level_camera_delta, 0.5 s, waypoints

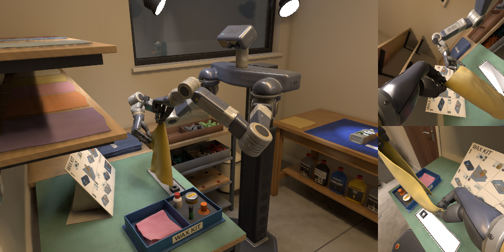R -213 529 1220, 61 76 -21, -53 19 -83, 0, tips 14 40 125, 24 50 125, 7 52 127, -10 43 56, -22 42 51. L -136 378 1078, -40 91 4, 52 27 -81, 0, tips 15 -40 125, 24 -49 125, 6 -49 125, -10 -43 56, -22 -42 51. Base. Camera 1576, -1 35 94, 100 3 0

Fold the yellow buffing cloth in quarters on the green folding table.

R492487513505508511500t502519493i497491496m499490495r499500500l501499501 L504511497507470492500t502484494i497510496m499507496r500500500l500500500 B500500500
